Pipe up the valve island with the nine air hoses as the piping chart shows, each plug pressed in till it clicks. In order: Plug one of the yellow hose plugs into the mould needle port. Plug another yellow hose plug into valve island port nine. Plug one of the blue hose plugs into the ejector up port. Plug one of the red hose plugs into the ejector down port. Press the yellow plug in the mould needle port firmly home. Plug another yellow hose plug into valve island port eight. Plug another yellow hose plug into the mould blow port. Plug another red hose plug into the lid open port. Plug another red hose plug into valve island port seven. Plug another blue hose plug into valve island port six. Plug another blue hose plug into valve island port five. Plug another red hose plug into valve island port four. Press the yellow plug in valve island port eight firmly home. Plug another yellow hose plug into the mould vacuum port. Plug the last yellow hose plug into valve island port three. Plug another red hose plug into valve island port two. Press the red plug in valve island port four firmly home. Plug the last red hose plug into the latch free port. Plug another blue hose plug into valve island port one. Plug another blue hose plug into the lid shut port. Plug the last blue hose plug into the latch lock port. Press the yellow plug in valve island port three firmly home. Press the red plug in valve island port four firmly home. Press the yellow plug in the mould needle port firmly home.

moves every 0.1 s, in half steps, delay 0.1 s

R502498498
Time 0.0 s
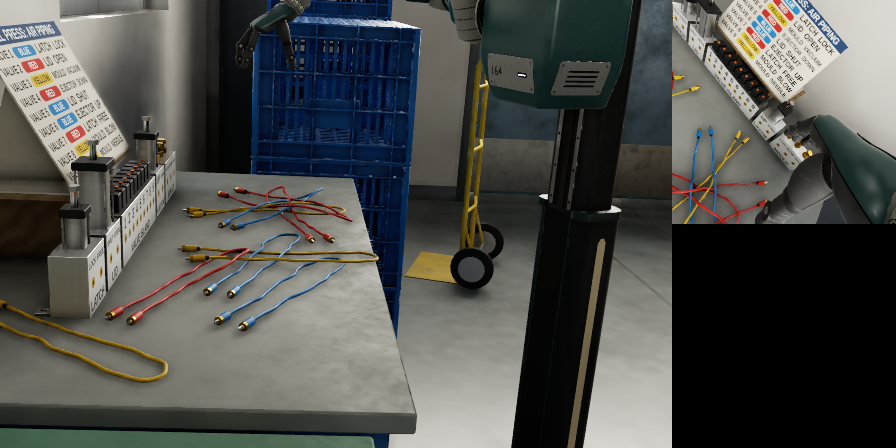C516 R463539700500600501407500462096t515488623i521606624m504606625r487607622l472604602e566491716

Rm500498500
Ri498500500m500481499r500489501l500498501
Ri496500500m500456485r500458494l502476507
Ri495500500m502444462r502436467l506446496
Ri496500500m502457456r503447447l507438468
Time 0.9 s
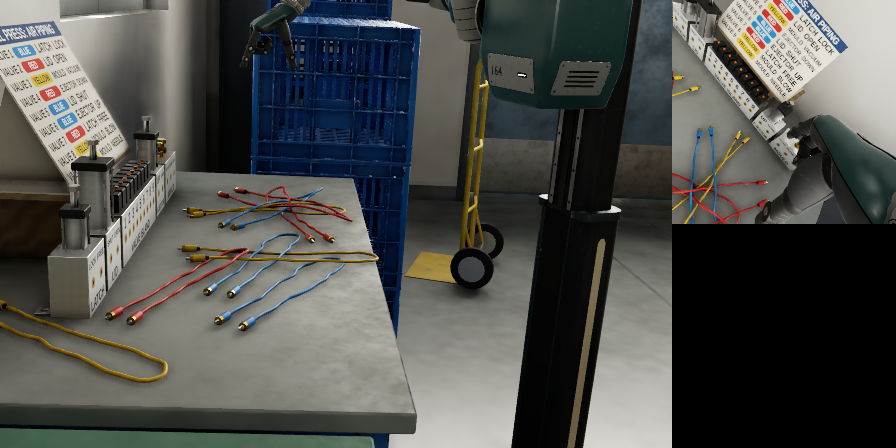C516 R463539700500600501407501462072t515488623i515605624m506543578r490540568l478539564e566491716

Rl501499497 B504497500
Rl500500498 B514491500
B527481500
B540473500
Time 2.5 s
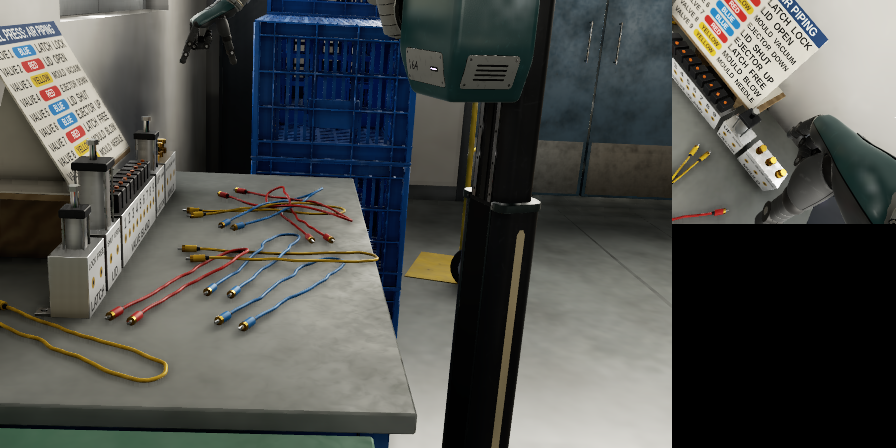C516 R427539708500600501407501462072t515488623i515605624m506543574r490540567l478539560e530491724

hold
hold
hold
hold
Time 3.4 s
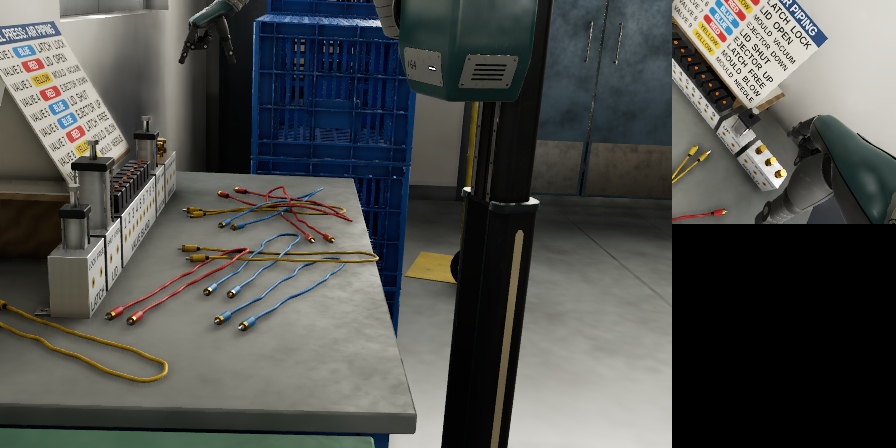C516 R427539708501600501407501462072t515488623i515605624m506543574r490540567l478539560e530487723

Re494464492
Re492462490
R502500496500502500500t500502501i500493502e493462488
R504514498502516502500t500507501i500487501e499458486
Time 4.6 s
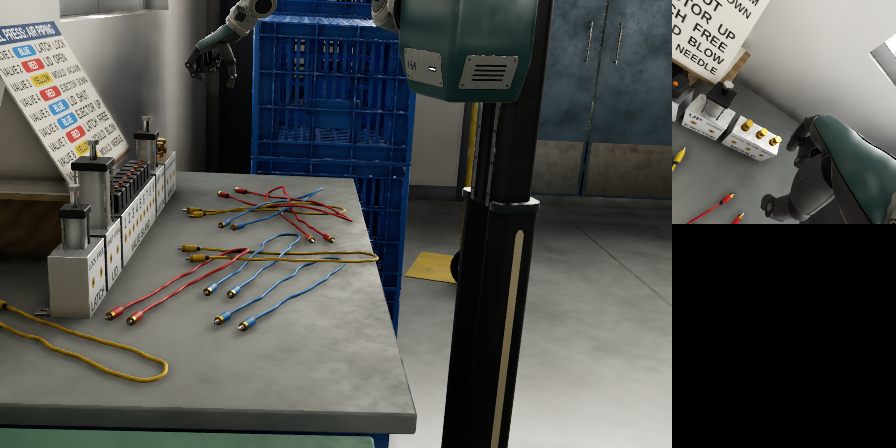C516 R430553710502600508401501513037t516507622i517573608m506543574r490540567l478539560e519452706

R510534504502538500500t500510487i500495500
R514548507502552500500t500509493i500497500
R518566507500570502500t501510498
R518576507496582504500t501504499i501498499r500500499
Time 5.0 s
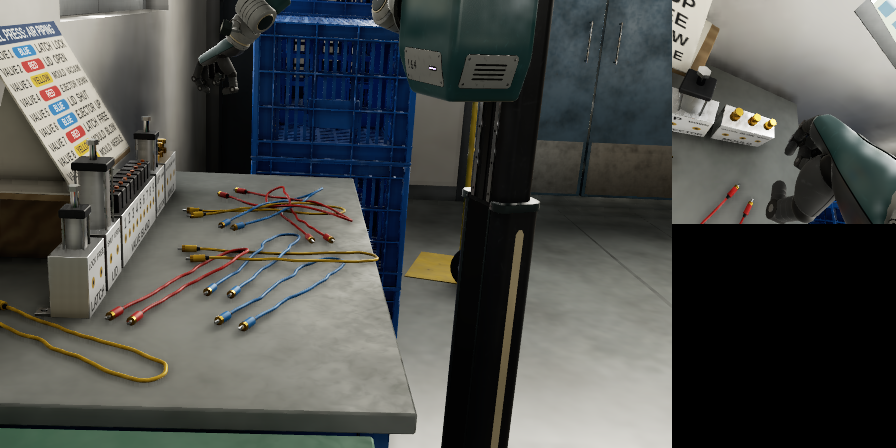C516 R432559711504600508407501537022t516518607i517567608m506543574r490540567l478539560e517459711

R518578509492586508500t501508498i502490496m500500498r500501498l501501498
R520578509492586510500t500499500i500499500m500500501r500500499l501500500
R522578507493584512500t500502501i499502501m500500501
R522578507493584514500t501501501r500500501l500500501
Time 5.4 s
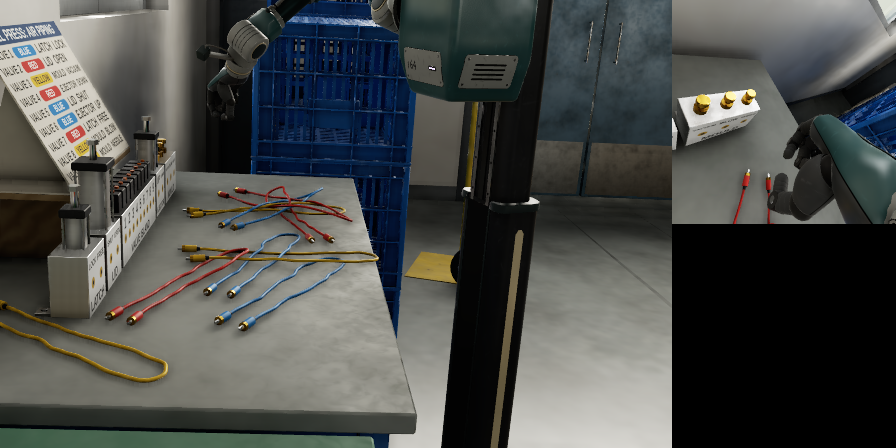C516 R435577713501600500448500585012t517526605i518562606m506543573r490540565l479539559e510475717

R520578507495584516500
R520578507497582522500
R520576505501580526500
R520572505505578530500
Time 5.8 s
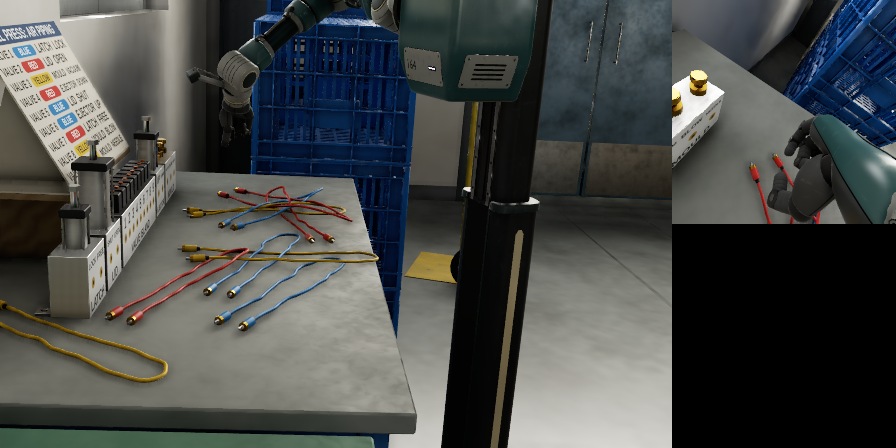C516 R438592714488599500502500600012t518528606i517566608m506543574r490540566l479539560e503492718

R516568503507574530500
R510548498507550522500
R504524496505526512500
R504506498504512506500
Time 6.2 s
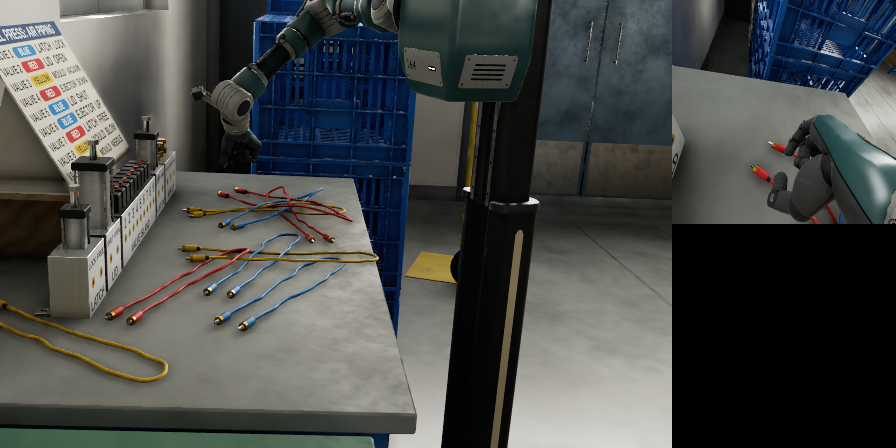C516 R440604715474596513543500590012t518528606i517567608m506543574r490540566l479539560e497506717

R506504502502508504500
R504508498500506502500
R502508496500506504500
R506506498502508504500
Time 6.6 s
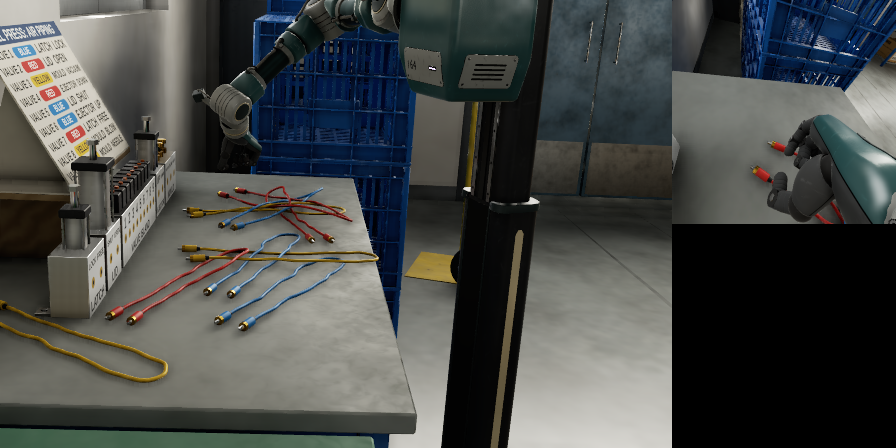C516 R440606715473595515548500588012t518528606i517567608m506543574r490540566l479539560e497509716

R510502506504510506500
R508500506504510508500e552572506
R508502502504510510500e552574504
R514506503506510510500e554574503
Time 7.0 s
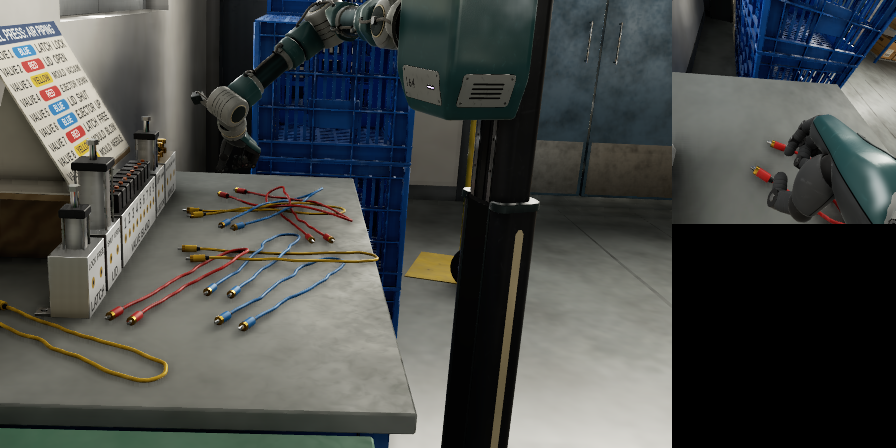C516 R440606715474595516551499586012t518528606i517567608m506543574r490540566l479539560e497513717

R517510515506514510500e556570503
R521518521504516506500e542558498
R504510504502510506500e514536493
R502510498502508504500e508532494
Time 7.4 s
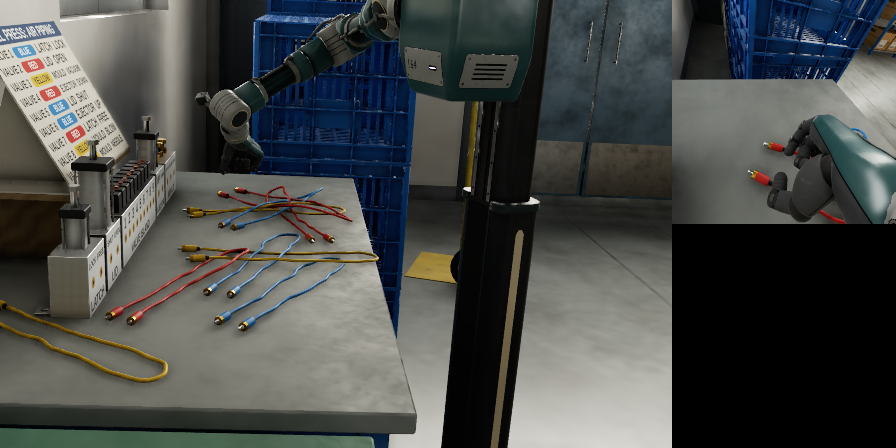C516 R441608717470593520557500582012t518528606i517567608m506543574r490540566l479539560e505523717

R502516498506514506500e517556487
R506528500508522508500e525588475
R508526498506518506500e521578475
hold
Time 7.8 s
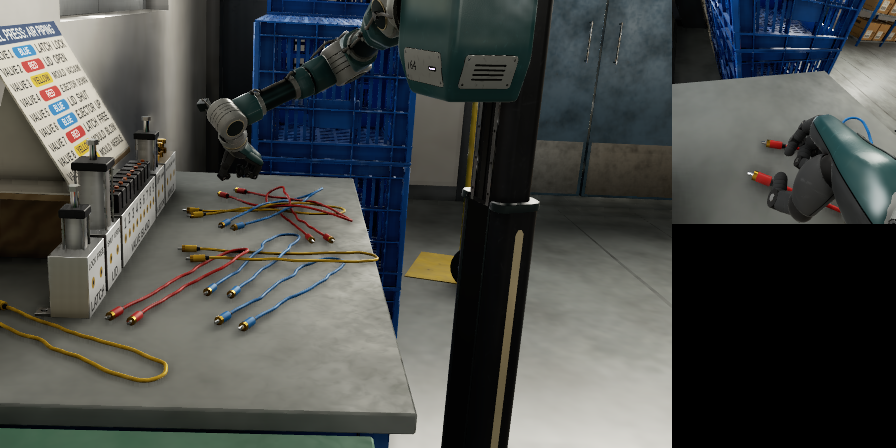C516 R442611717469592526564500577012t518528606i517567608m506543574r490540566l479539560e508535714

R502500500502502502500
R502498500
hold
R502498498
hold
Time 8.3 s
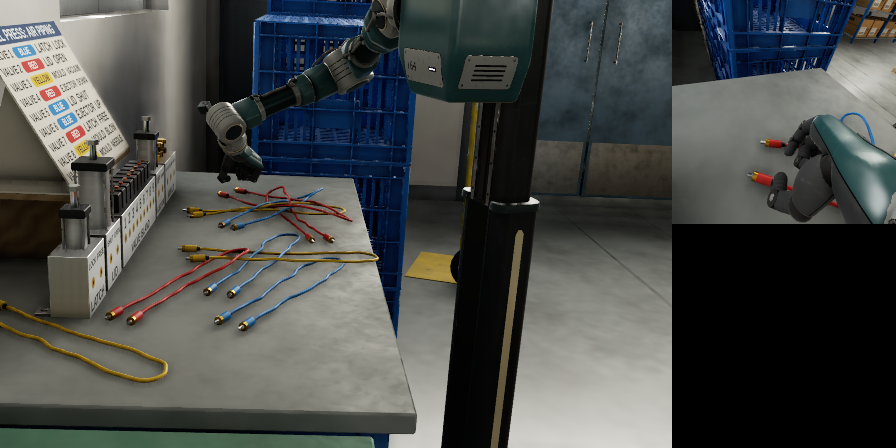C516 R442613717469591528567500574012t518528606i517567608m506543574r490540566l479539560e509539713

R504498496
hold
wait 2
R492512500500496500500
R484528501500492500500e501534482
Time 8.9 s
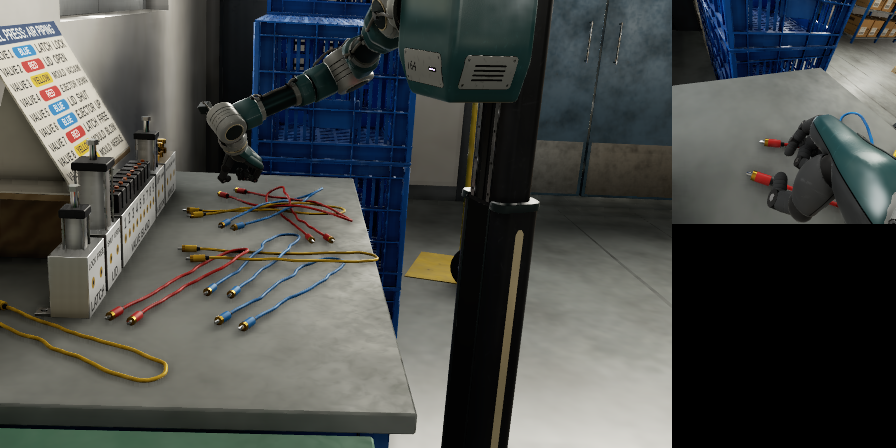C516 R442613717469591528567500574012t518528606i517567608m506543574r490540566l479539560e509539713

R480540501500490500500e505550472
R482542501500492500500e507552470
R488536501500494500500e505544472
R496530500e505534478
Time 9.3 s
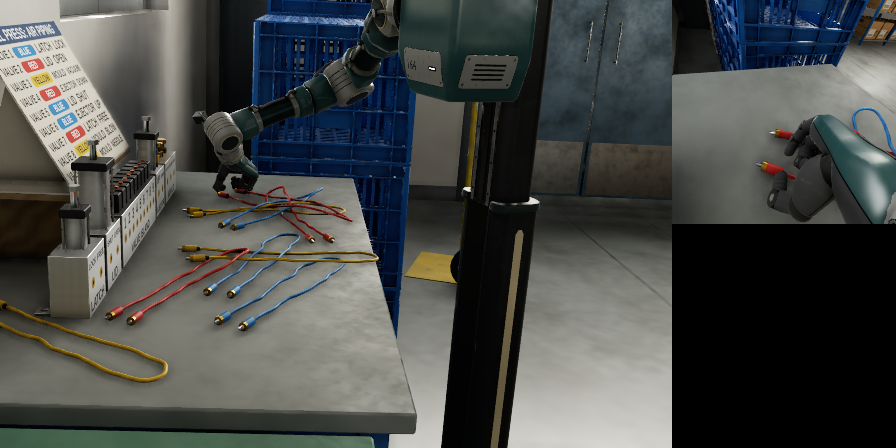C516 R439619717468591527564500577012t518528606i517567608m506543574r490540566l479539560e510547708

R500516500
hold
hold
hold
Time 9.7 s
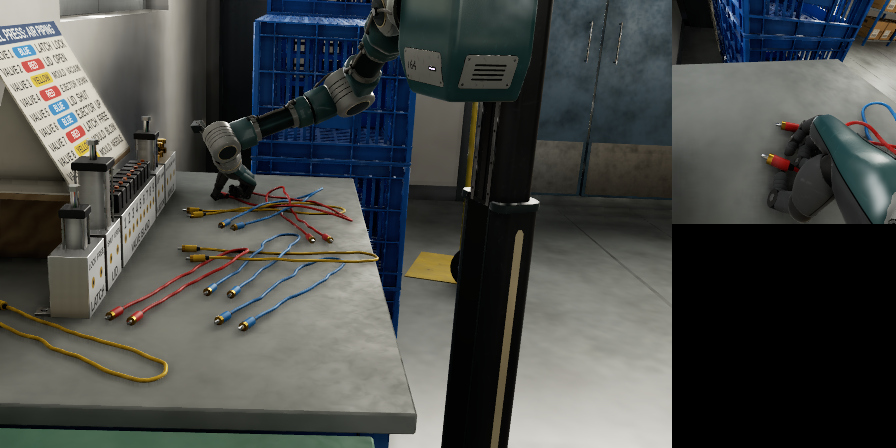C516 R437624717467591526562500578012t518528606i517567608m506543574r490540566l479539560e510551705

hold
hold
hold
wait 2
R502502498
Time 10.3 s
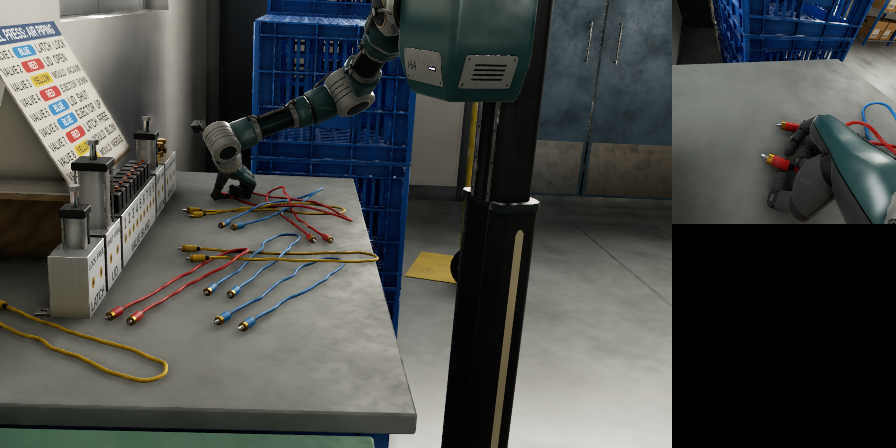C516 R437624717467591526562500578012t518528606i517567608m506543574r490540566l479539560e511551705

R502504500e504514492
hold
Rt499500500
hold
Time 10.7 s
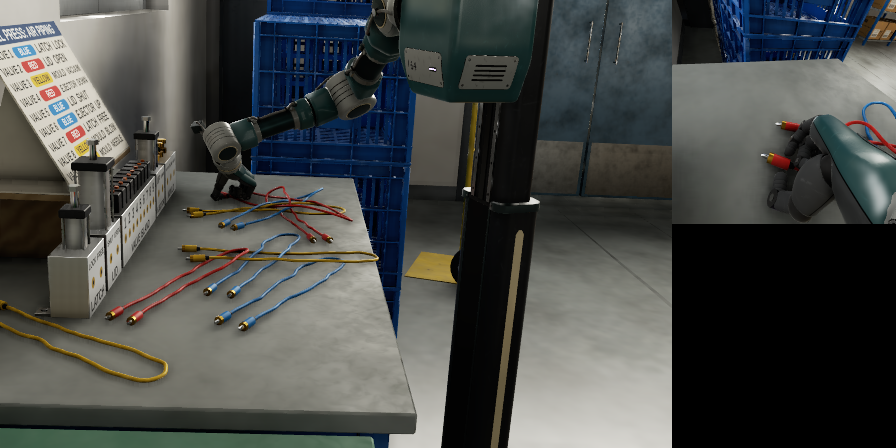C516 R437624718467591526562500578012t518528606i517566607m506543574r490540566l479539560e511553705

hold
Ri500500501
Rt500505501i501496501
Rt500505500
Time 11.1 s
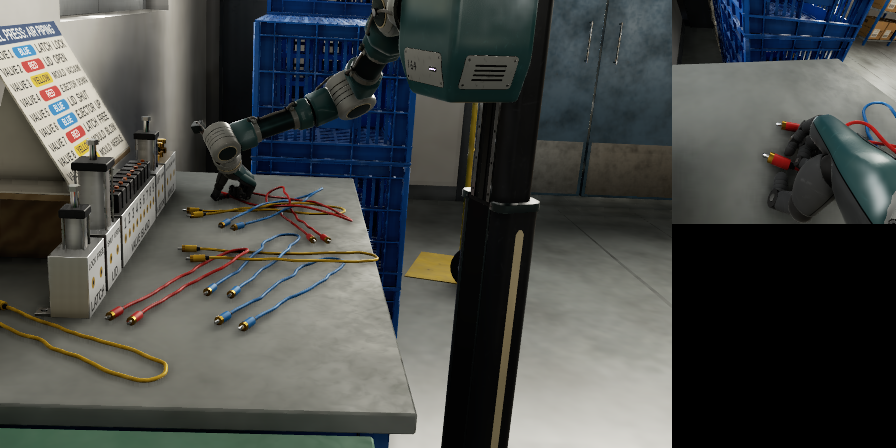C516 R437624718467591526562500578012t517528606i517566607m506543574r490540566l479539560e511553705

Ri500495500
Ri500495500
Ri500495500
Rt500501500i501495500
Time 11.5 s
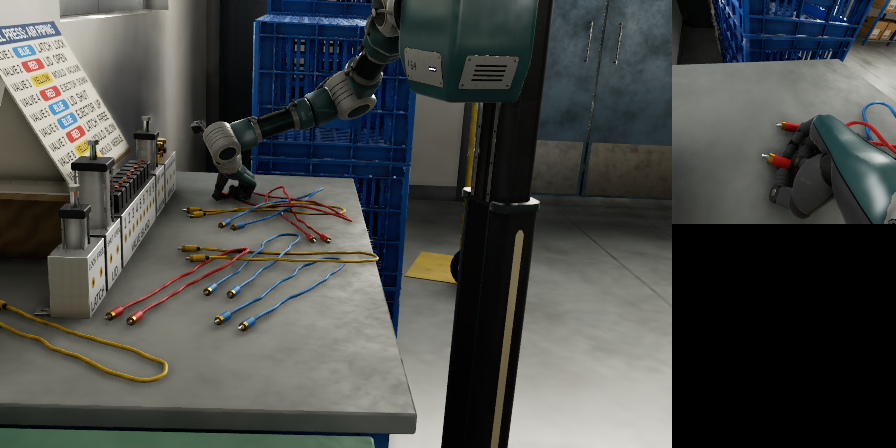C516 R437624718467591526562500578004t518533606i518561608m506543574r490540566l479539560e511553705

Rt500503500i499500500
Rt500502499i500498499m500500499r500500499l500500499
Rt501505497i501494497m500500497r500500497l500500497
Rt501508495i502490495l501500497
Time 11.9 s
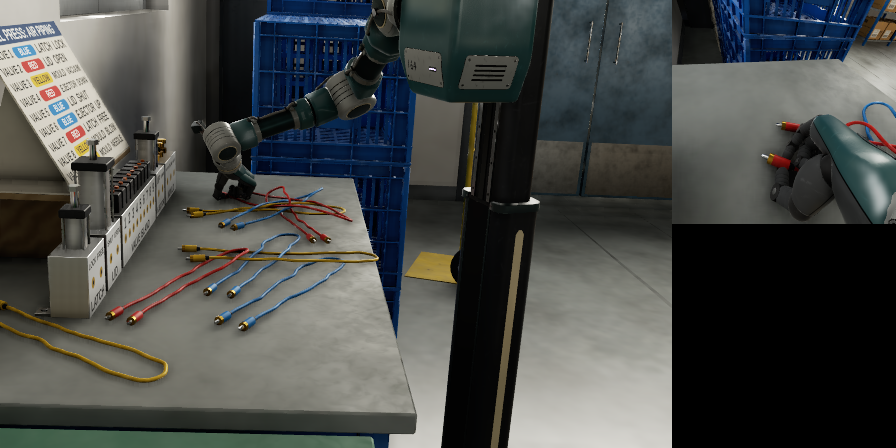C516 R437624718467591526562500578003t518534606i518559608m506543574r490540566l478539559e511553705

R502496496m500500497r500500497
R502488496t501509496i502491496m500500497r500500497l501501498e506504498
R504474496t500507498i501492497m500500497l501501498e512506499
R508462496t500504499i500495498m500500497r500500497l500500498e514502503
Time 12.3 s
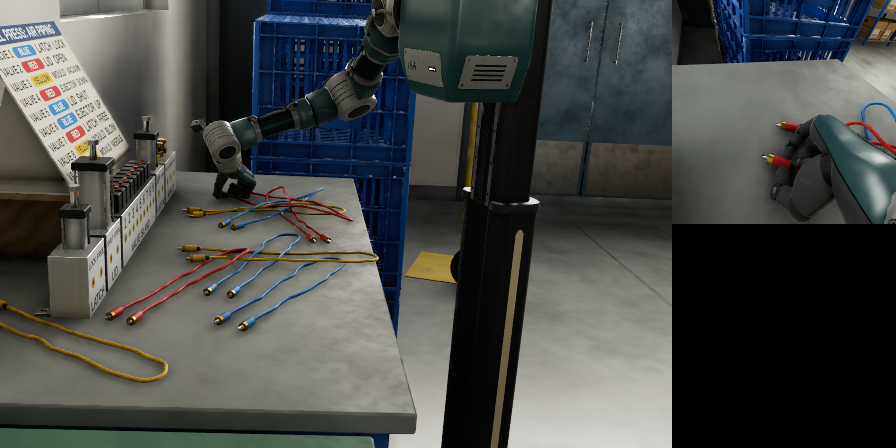C516 R437623717467591526562500578001t518534605i519557607m506543570r490540562l479540556e512553705

R508454496t500503499i500496498m500500497r500500497l500500498
R508452496m500500497l500500498
R506462496m500500497r500501497l500501498
R504480496m500500497l500501498
